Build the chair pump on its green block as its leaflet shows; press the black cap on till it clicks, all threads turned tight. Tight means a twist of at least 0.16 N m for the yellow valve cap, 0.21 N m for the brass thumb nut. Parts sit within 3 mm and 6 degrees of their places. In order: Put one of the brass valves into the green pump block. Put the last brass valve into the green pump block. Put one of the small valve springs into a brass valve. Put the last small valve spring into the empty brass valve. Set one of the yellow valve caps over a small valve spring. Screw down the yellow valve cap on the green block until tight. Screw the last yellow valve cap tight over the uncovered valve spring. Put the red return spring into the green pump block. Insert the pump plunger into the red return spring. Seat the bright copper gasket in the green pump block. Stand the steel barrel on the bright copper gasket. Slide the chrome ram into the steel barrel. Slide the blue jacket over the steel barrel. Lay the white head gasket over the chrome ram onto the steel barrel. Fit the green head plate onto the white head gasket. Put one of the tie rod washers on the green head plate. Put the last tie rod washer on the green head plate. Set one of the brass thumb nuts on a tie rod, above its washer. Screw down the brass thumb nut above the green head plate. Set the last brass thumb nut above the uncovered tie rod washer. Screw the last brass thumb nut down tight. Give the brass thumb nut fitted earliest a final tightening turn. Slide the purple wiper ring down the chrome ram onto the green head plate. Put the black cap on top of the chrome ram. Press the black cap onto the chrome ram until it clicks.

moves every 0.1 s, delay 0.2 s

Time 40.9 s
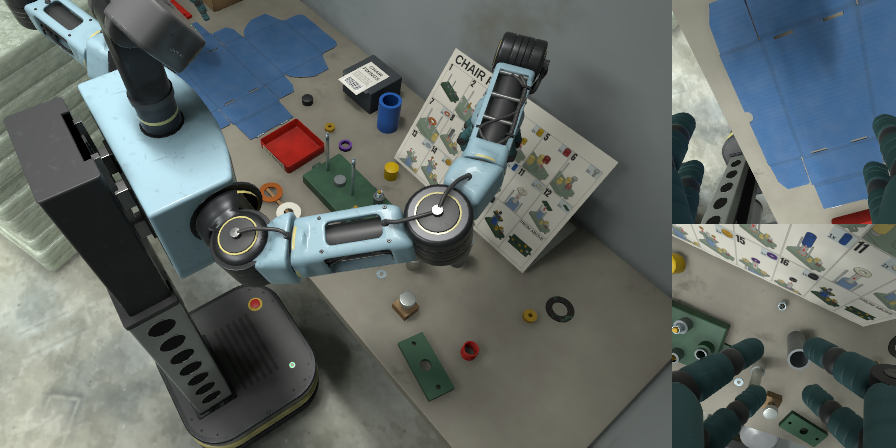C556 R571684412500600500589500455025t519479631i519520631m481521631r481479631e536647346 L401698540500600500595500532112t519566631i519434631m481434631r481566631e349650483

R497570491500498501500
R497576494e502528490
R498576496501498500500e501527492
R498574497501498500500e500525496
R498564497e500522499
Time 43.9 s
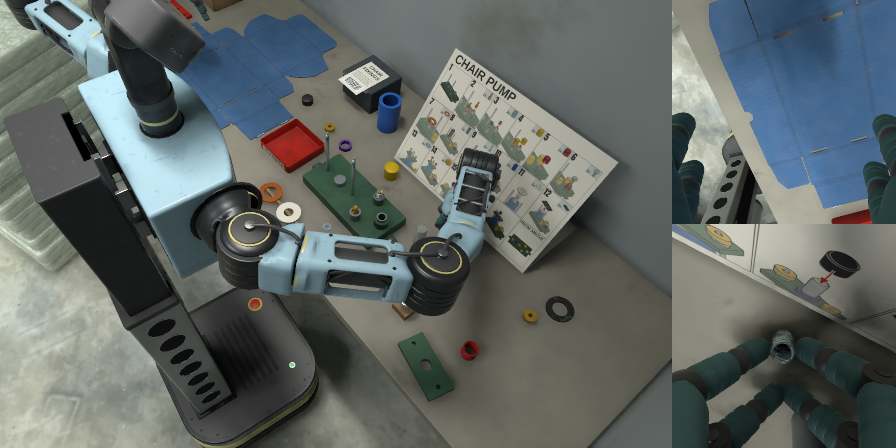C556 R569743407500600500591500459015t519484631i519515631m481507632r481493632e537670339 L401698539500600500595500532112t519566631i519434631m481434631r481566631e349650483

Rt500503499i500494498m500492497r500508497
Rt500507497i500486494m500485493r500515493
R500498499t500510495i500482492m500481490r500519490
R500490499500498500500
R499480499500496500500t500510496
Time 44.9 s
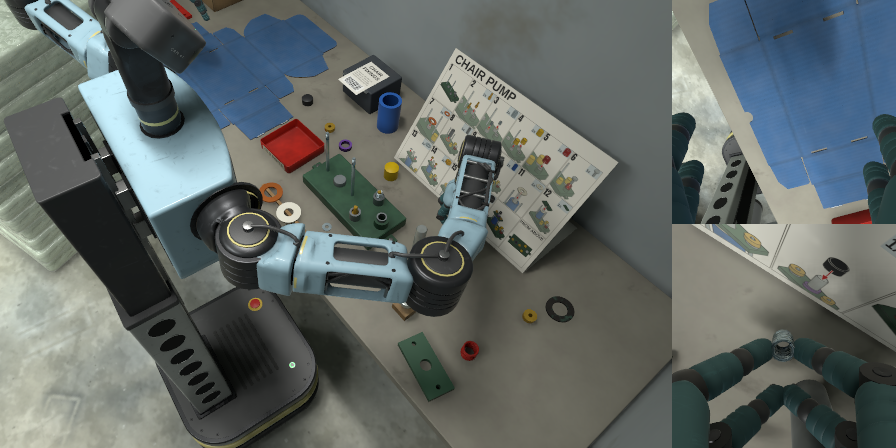C556 R567732407501600500594500467010t519486630i519513630m481505631r481494631e537667338 L401698539500600500595500532112t519566631i519434631m481434631r481566631e349650483

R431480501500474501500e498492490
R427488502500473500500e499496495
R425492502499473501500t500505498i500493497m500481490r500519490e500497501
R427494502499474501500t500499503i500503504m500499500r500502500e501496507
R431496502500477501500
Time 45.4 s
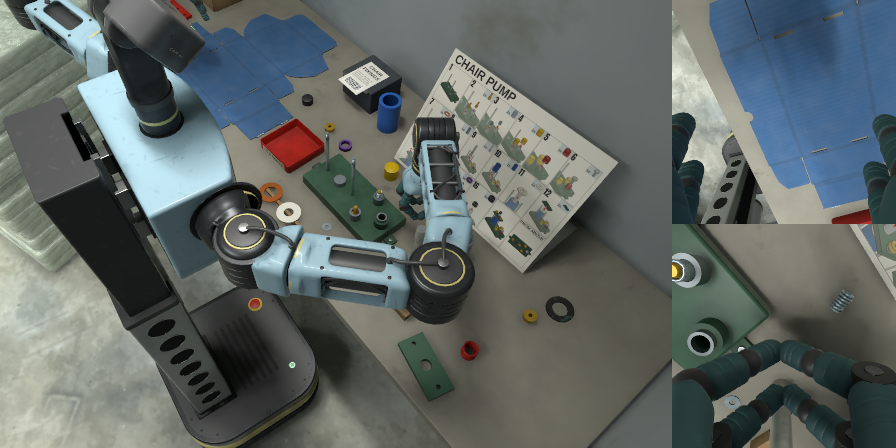C556 R542722409501600501600499501000t519492628i519504627m481505631r481494631e537662332 L401698539500600500595500532112t519566631i519434631m481434631r481566631e349650483

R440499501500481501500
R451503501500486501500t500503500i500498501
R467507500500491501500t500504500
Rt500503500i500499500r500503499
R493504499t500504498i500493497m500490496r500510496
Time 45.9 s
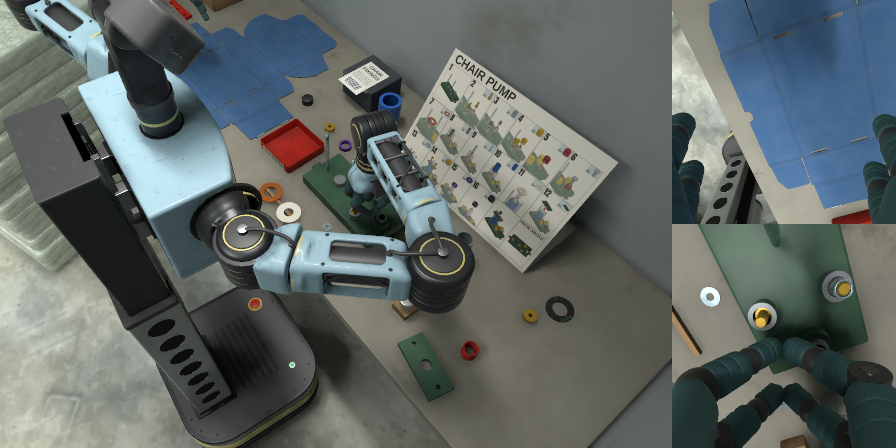C556 R517721410501600500596499530000t519492631i519507631m481506632r481493632e537661336 L401698540500600500595500532112t519566631i519434631m481434631r481566631e349651483

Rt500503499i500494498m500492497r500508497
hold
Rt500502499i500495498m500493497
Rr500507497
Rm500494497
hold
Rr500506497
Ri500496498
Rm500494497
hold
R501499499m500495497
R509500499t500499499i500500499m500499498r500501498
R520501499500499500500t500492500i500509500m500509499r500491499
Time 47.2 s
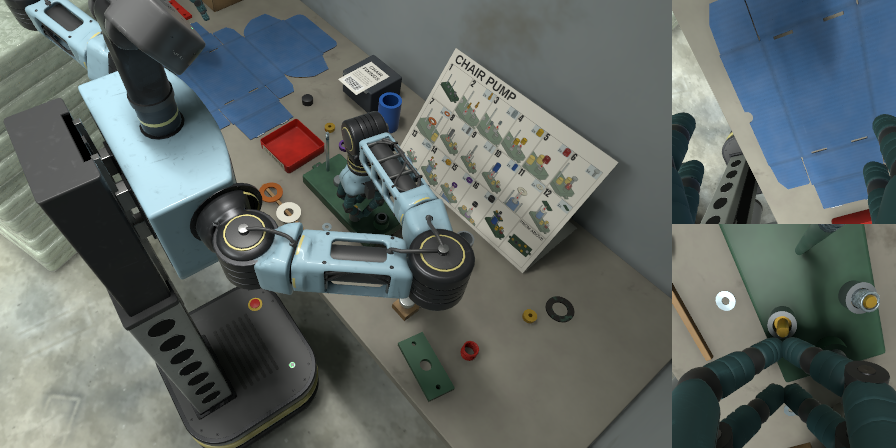C556 R514723410500600500595500532000t519493631i519506631m481506632r481494632e537662337 L401698539500600500595500532112t519566631i519434631m481434631r481566631e349651483

R538504499500498500500t500487500i500515500m500515500r500485500
R554507499500496500500t500488500m500515500r500485500
R567509499500495499500t500492500m500510500r500490500
R574510499500494499500
R575512499500494499500m500501500r500499500e501501503
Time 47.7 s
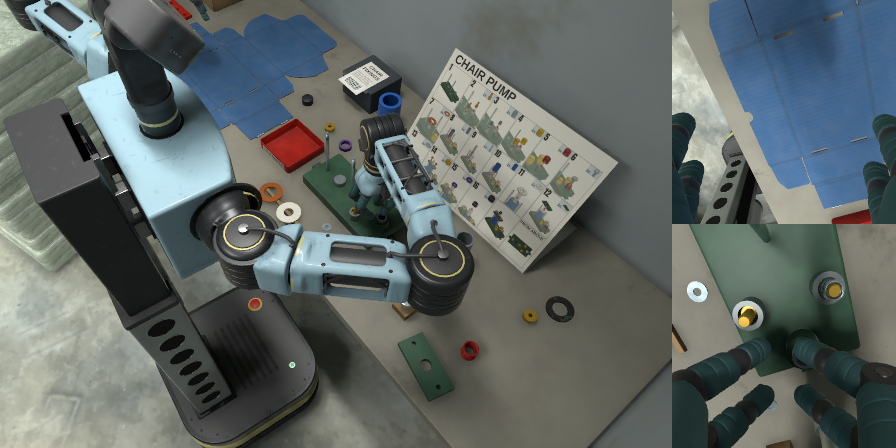C556 R524724410500600500594500534018t519482631i519517631m481517631r481483631e537663335 L401698539500600500595500532112t519566631i519434631m481434631r481566631e349651483

R572514499500495499500
R562518499501496499500
R549522499501496499500t500501500m500499500r500501500
R532523498
R517521498
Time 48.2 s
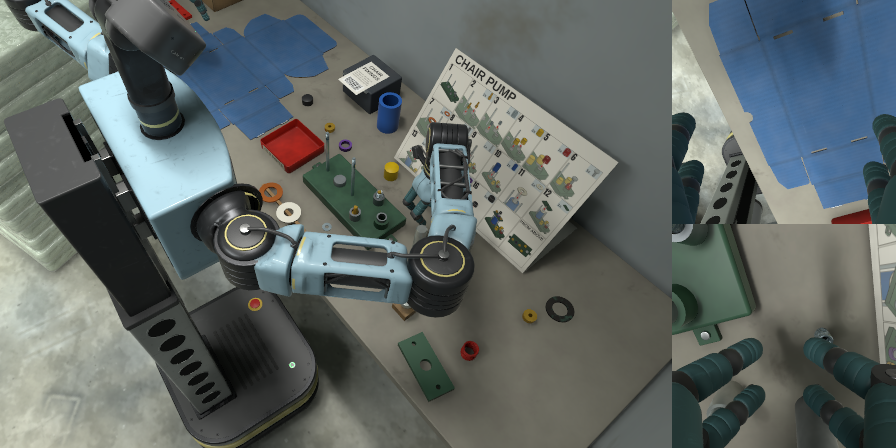C556 R556730410499600500591501541026t519479631i519521631m481522631r481479631e537665337 L401698540500600500595500532112t519566631i519434631m481434631r481566631e349651483

R507514499
hold
hold
hold
hold
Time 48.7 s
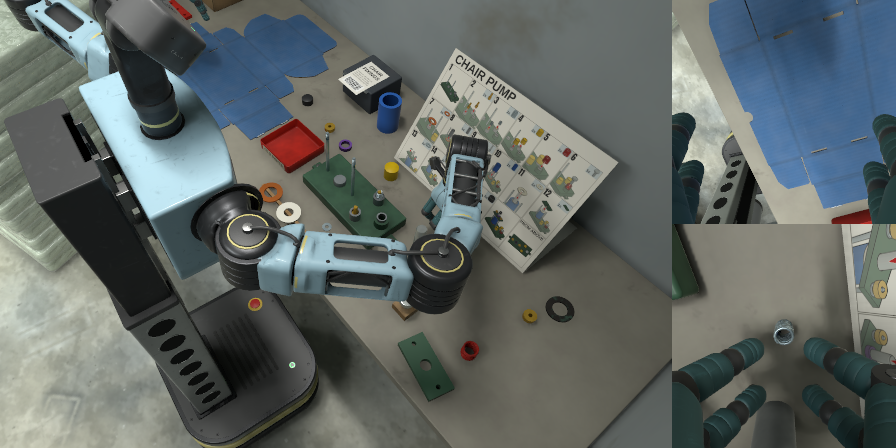C556 R562737410500600500590500543025t519480631i519521631m481521631r481479631e538668339 L401698539500600500595500532112t519566631i519434631m481434631r481566631e349651483

hold
R500506499
R500512499t500503500i500497500m500497500r500503500
R500516499t500502500i500495499m500495499r500505499
R500516499t500503500i500497500m500497500r500503500
R499511499t500503500i500495499m500495499r500505499
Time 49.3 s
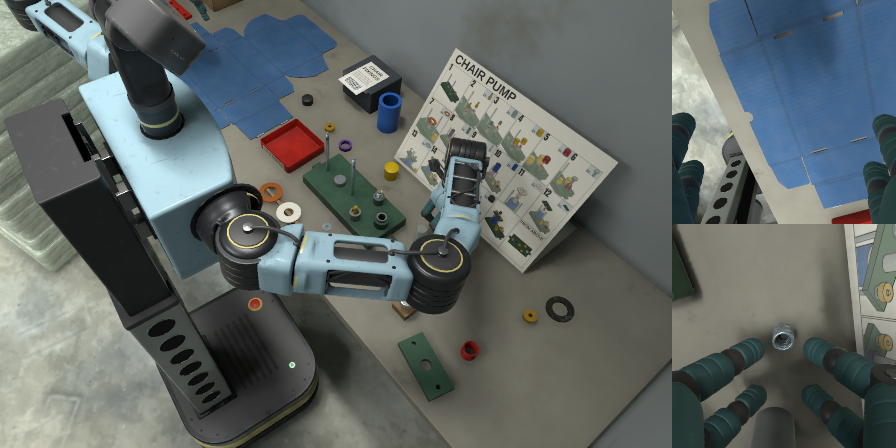C556 R562739410500600500590500543023t519481631i519520631m481520631r481480631e537668339 L401698539500600500595500532112t519566631i519434631m481434631r481566631e349651483

R499506499t500499500i500501500m500501500r500499500
Rt500504499i500494498m500494498r500506498
Rt500504501i500497501m500497501r500503501
Rt500504501
Rt500498500i500503501m500498501r500502501
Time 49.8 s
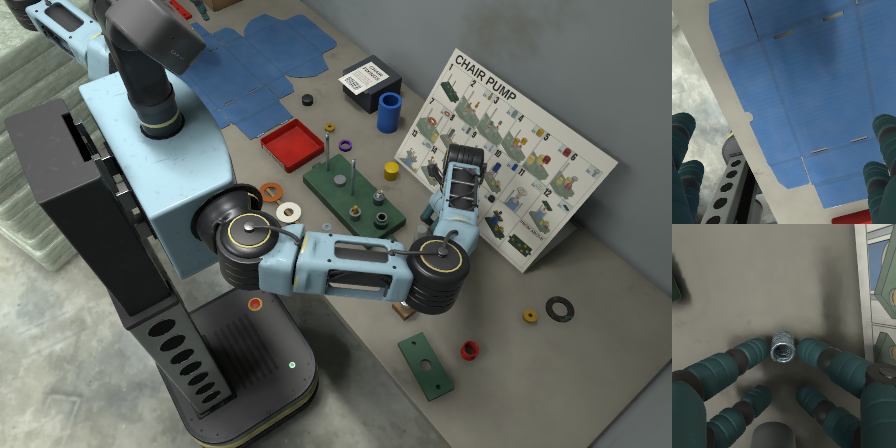C556 R562743410500600500590500543015t519484630i519515630m481515630r481485630e537670340 L401698539500600500595500532112t519566631i519434631m481434631r481566631e349651483

Rt500497500m500496501r500504501
Rm500495500r500505500
Rm500495500r500505500
Rm500495500r500505500
Rm500495500r500505500
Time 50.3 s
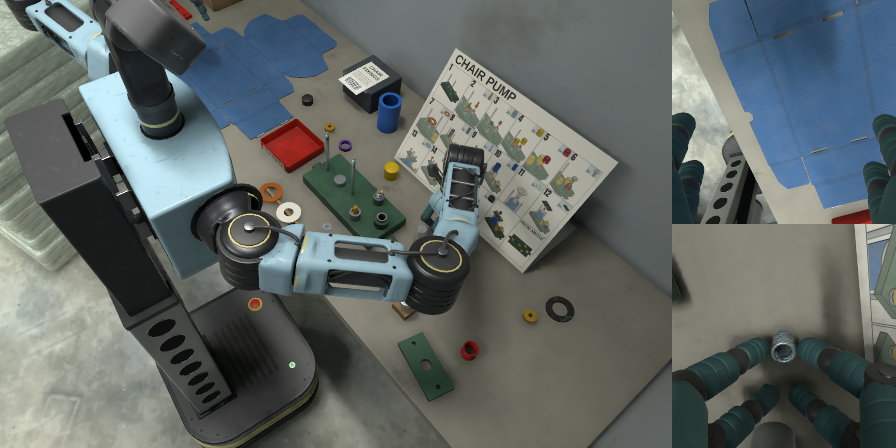C556 R562743410500600500590500543018t519483631i519517631m481510631r481490631e537670340 L401698539500600500595500532112t519566631i519434631m481434631r481566631e349651483

Rt500505498i500494498m500495497r500505497
Rt500505500i500496500m500497500r500503500
Rt500505500
Rt500499500i500499500m500498499r500502499
Rt500504498i500492497m500491495r500509495
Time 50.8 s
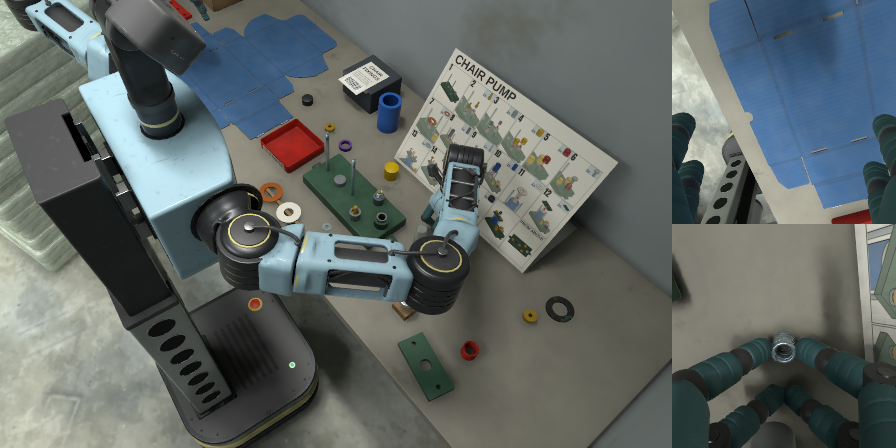C556 R562743410500600500590500543013t519486631i519515631m481507631r481493631e537670340 L401698539500600500595500532112t519566631i519434631m481434631r481566631e349651483

Rt500508496i500485493m500484491r500516491
R500498498t500510495i500484492m500483490r500517490
R499491499t500511496i500484493m500482491r500518491
R496481499t500510496i500485494m500483491r500517491
R484469499500499500500
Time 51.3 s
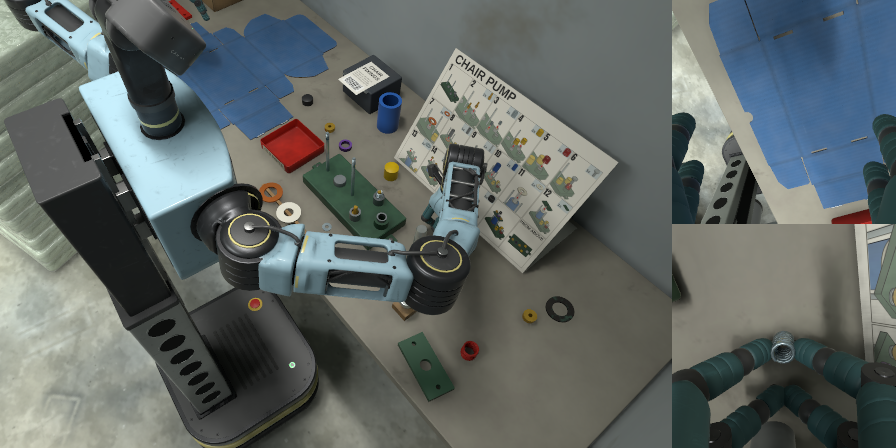C556 R562743410500600500590500543010t519487630i519513630m481505630r481495630e537670340 L401698539500600500595500532112t519566631i519434631m481434631r481566631e349651483

R471461499
R454461498e499482488 Le501499501
R442466498499499500500
R433474498
R430480498
